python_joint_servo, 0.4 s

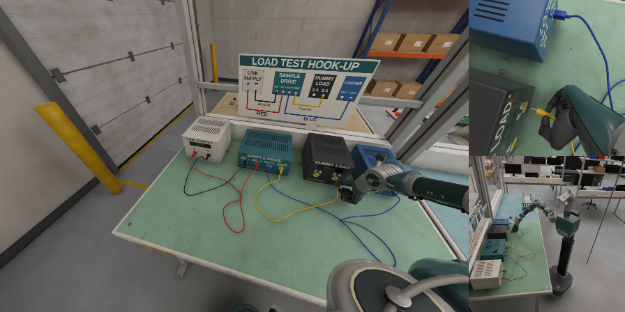R joints 65 110 -100 97 -92 36 -41, 320 -616 42, 75 18 -64, -48 -51 -71, 0, tips 19 35 106, 18 56 108, 7 46 63, -10 43 56, -22 42 51. Torso joints 729. Base. Head -25 42. Camera 126 -42 607, 67 -31 -67, -42 -91 0
arm.servo_j([1.138, 1.927, -1.750, 1.699, -1.612, 0.630, -0.707])
arm.gripper.move(0.000)
arm.move_thumb(0.019, 0.035, 0.106)
arm.move_index(0.018, 0.056, 0.108)
arm.move_middle(0.007, 0.046, 0.063)
arm.move_ring(-0.010, 0.043, 0.056)
arm.move_little(-0.022, 0.042, 0.051)
torso.move(0.729)
base.move(0.000, 0.000, 0.000)
head.move(-0.434, 0.732)

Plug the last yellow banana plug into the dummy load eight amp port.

arm.servo_j([1.165, 1.899, -1.751, 1.617, -1.470, 0.668, -0.943])
arm.move_thumb(0.020, 0.043, 0.102)
arm.move_index(0.019, 0.049, 0.104)
arm.move_ring(-0.010, 0.043, 0.055)
arm.move_little(-0.021, 0.041, 0.051)
head.move(-0.433, 0.732)
